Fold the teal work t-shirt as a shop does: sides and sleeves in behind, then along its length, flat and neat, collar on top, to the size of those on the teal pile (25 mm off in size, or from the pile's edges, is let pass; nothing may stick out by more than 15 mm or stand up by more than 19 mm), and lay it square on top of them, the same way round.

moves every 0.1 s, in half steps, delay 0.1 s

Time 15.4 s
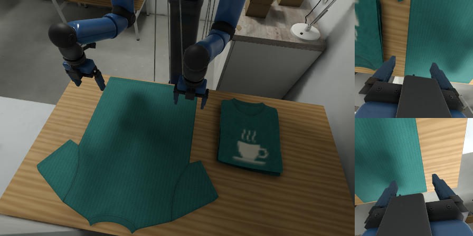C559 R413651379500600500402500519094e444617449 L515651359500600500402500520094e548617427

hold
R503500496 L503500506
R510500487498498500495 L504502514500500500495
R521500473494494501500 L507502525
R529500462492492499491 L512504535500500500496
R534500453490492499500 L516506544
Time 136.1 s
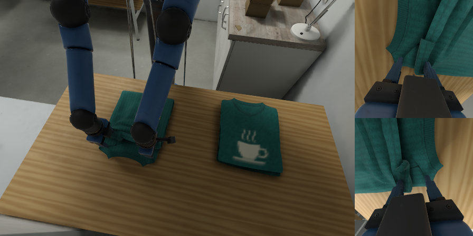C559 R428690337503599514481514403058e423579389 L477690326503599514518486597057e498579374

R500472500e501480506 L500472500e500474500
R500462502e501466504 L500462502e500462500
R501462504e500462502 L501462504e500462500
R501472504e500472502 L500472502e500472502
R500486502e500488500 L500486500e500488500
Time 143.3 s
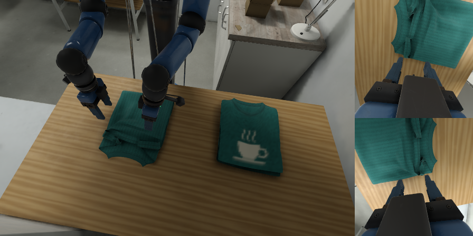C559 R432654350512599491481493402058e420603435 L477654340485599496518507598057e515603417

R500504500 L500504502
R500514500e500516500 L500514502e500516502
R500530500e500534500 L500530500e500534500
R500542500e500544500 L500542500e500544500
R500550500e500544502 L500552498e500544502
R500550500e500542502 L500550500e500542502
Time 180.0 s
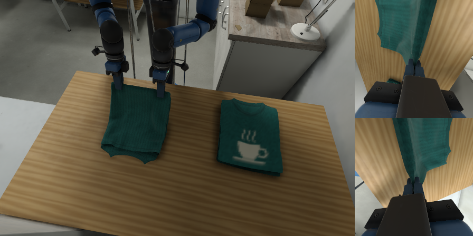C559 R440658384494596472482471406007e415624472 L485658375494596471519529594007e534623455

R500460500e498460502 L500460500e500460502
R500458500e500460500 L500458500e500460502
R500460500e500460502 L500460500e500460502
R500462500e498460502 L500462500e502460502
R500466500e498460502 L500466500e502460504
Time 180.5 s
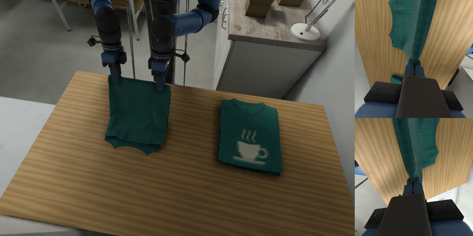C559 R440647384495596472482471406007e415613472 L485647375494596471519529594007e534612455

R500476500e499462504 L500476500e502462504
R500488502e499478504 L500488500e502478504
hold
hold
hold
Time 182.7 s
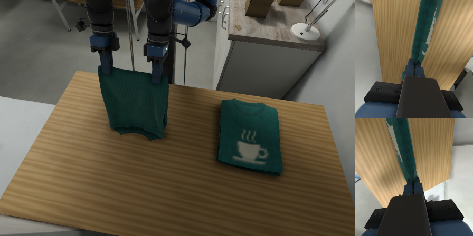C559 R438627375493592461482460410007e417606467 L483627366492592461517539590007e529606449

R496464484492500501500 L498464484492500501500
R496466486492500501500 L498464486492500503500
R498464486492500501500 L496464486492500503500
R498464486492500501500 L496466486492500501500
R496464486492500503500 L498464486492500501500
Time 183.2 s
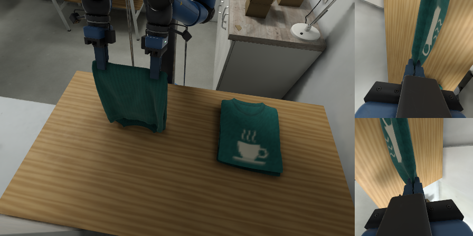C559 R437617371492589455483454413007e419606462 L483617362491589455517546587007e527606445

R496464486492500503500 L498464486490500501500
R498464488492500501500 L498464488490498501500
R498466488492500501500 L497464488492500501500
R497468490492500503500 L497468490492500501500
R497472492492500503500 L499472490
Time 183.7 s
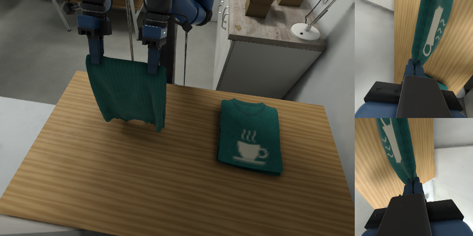C559 R437607367490585449484448416007e421606457 L482607359490585449516552584007e524606441

R499476494494500501500 L499476492494500503500
R499480494496500501500 L499480494494500503500
R499484494496502501500 L499484496496500501500
R499488496 L500488498
R500494500498500500500 L500492498498500500500
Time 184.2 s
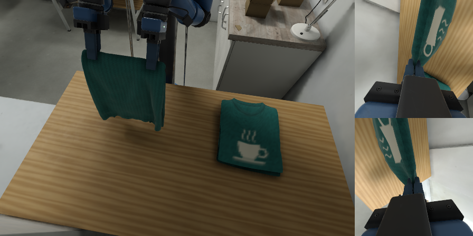C559 R436602366489583445484444419007e422606454 L482602357489583445515556582007e522606438

R498498500
hold
hold
hold
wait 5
B500502500
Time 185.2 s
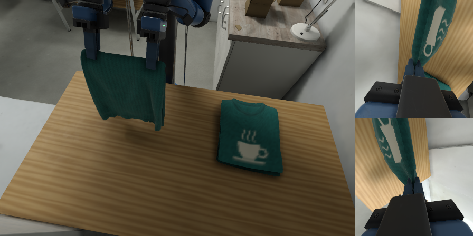C559 R436602365489583445484444419007e422606454 L482602357489583445515556581007e522606438

B499508500
B497518500
B495528500
B494537500
B493543500
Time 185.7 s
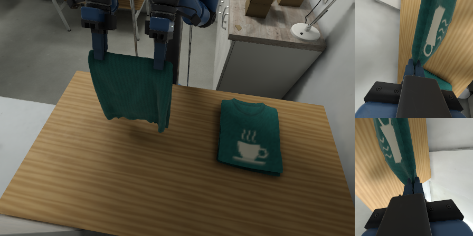C559 R444602365490583445484444419007e429606454 L489602356490583445516556581007e529606438

B492545500
B492545501
B493542501
B494536500
B496528500
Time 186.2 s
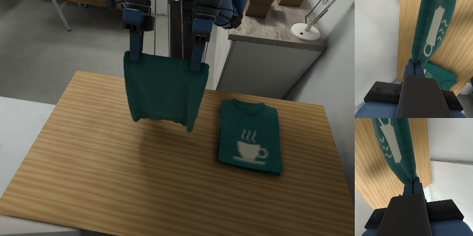C559 R471602365489583445484444419007e454606453 L516602356489583445515556581007e554606437

B497520500
B498509500
R494500501 B499502504
B501499513
B501500525
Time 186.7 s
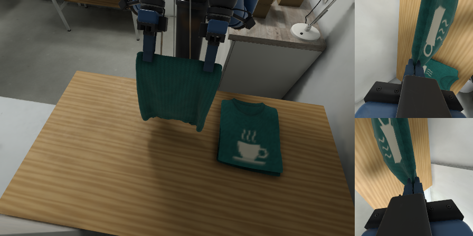C559 R479602364490583445485444419007e463606453 L524602356490583445514556582007e563606437

B500500536
B499500546
B500500554
B500501562
B500500569
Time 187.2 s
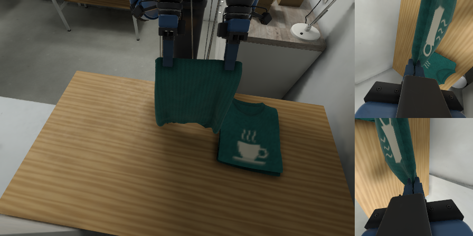C559 R497602359499583444498444417007e466606445 L543602358499583444501556583007e567606444

B500500573
B500500576
B500500578
B500499577
B500500575
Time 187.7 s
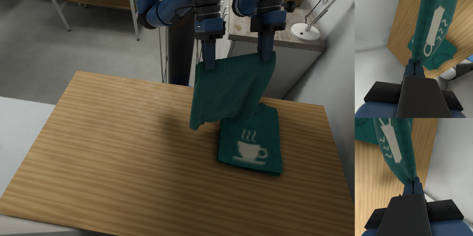C559 R529602358515583446522444420007e475606432 L573602371515583446477556580007e573606460

B500500570
B500500566
B500500559
B500500550
B500500541
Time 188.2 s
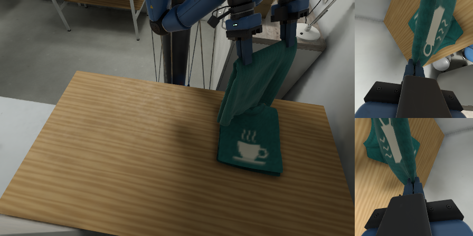C559 R557602365528583451541444428007e486606423 L597602388528583451458556571007e574606475

B500500531
B500500519
B500500508
hold
hold
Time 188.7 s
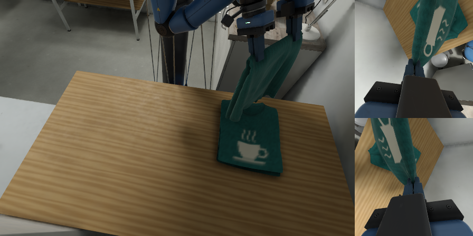C559 R565602369532583454547444432007e491606420 L603602395532583454453556568007e573606481

hold
hold
hold
hold
hold
hold
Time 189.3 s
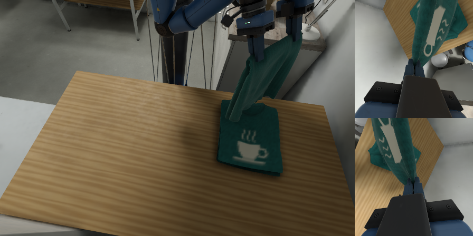C559 R565602369532583454547444432007e491606420 L603602395532583454453556568007e573606480

hold
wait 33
R501500504
R501500506502502500500 L502500502500502500500
R503498508504502498500 L506500503500504500500
R503498510504502498500 L506498503500504500500
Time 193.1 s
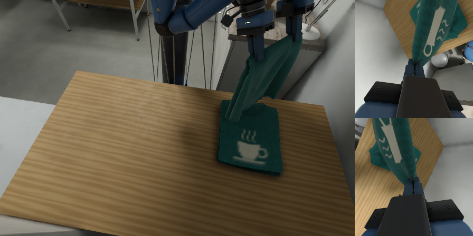C559 R565602369532583454546444431007e491606420 L603602395532583454453556568007e573606481

R503500512504504498500 L506498503500504500500
R506500513504504498500 L508500503498506500500
R506500517506506497500 L508500503498508500500
R506500519506506497500 L509500505500508500500
R507500521507506495500 L513500504500508500500
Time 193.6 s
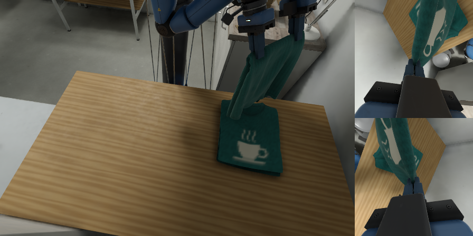C559 R567602373532584456542446427007e492606420 L605602396529583451457556571007e573606482

R507500523507506495500 L515500504500508500500
R507500523507508495500 L515500504500510500500
R507500525509508495500 L515500506500510500500
R507500525509508495500 L515500506500510500500
R507500525509508495500 L513500504500512500500
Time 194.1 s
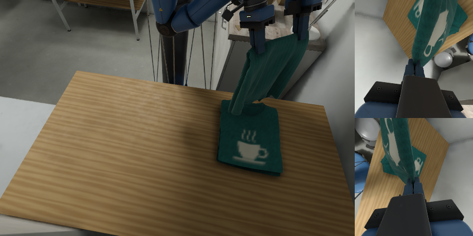C559 R568602379533586460534450421007e493606421 L609602397524583449464556575007e573606482

R507502525509508493500 L513500504500512500500
R507502525509508493500 L515502504500510500500
R507500525509510493500 L515502504500512500500
R507500527509510493500 L515500504500514498500
R507502527509510493500 L515500506500516498500
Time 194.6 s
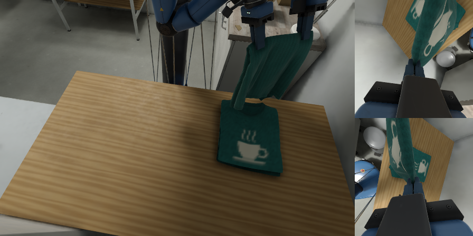C559 R571603386535587465524455414007e493606421 L613602398518583447473556578007e574606482

R507504525509510495500 L517502506500516498500
R507502525507510495500 L517504506500516498500
R507502525507510493500 L517504504500516498500
R505504526509510493500 L515504504502516498500
R505504526509510493500 L512504502501518496500
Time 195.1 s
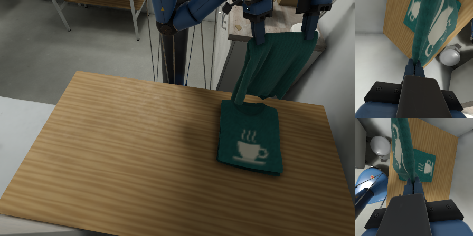C559 R573603393537587468513461409007e492606422 L618603399511583445486556581007e575606481

R505504526509512493500 L510506501500518498500
R505504526509512493500 L508508501500518500500
R505506526509512495500 L508508501502518498500
R505508526509514495500 L508512499502518498500
R505508526509514495500 L506514499502518500500
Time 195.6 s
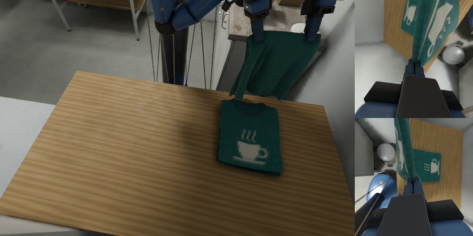C559 R574605400539587471501468405007e491606423 L620605400503583445501555583007e577606479

R505510526510514497500 L504514499502518500500
R505512522510512497500 L502514500502514500500
R504512516509512495500 L502514502504510501500
R502512512506510499500 L500512500504506501500
R501512508504506503500 L500512498504506499500
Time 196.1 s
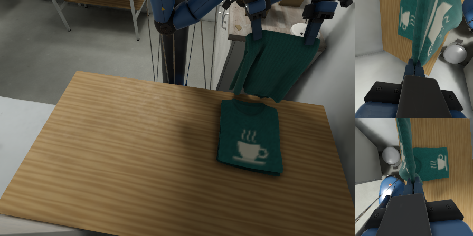C559 R576608406539588473487477404007e491606423 L622610400495585447512553584007e579606478

R501512506503506506500 L500510498504506499500
R501512506503506506500 L500508498
R501512506502504504500 L500508498502502502500
R498510502502504502500 L500508500502504502500
R498508500502502502500 L500506500
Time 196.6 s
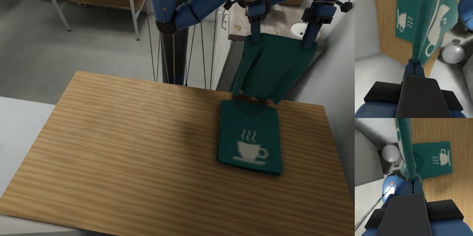C559 R576612408533591474483479404007e492606424 L621613399492586450515551585007e580606477

R498506500500502502500 L498504500502502500500
R500504502
hold
hold
R498498500502500500500
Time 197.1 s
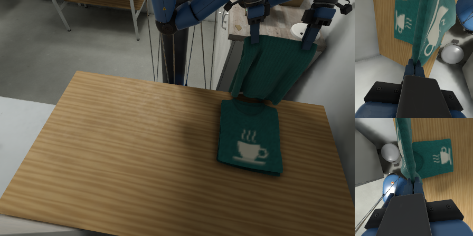C559 R576614408532591474482479404007e492606424 L621614399491587451516550585007e580606477

hold
hold
hold
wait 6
R500498498 L500500498
R499500494 L499500494
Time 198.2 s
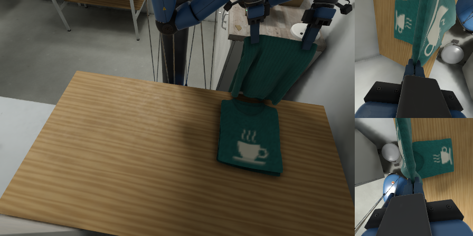C559 R576614408532591475482480404007e492606424 L621614399491587451516550585007e580606477

R497500492 L499498492
R497500490498500502500 L497498490502500498500
R496500486 L496500486
R496500484 L496500484502502500500
R496500482498502502500 L498500482502502500500
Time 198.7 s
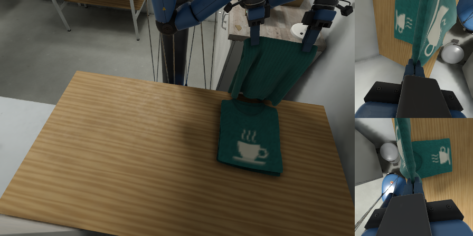C559 R576614405531592474482479404007e492606423 L621614396491587452516549586007e581605475

R496502480 L496502480504500499500
R495502478498502502500 L495504478
R493502479 L495502478502500498500
R495502478500500502500 L495502478504500498500
R495504476499500504500 L495502478504500499500
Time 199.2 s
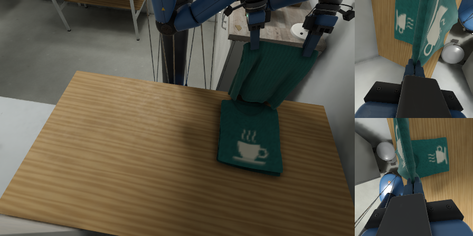C559 R574615399528592473481477404007e492606423 L620615390492589455517546587007e583605471

R495504478 L495504476
R495504478498502502500 L495504476502502500500
R495504478499502504500 L495504478504502499500
R495504478 L495504478506500497500
R493504479501502504500 L495504478
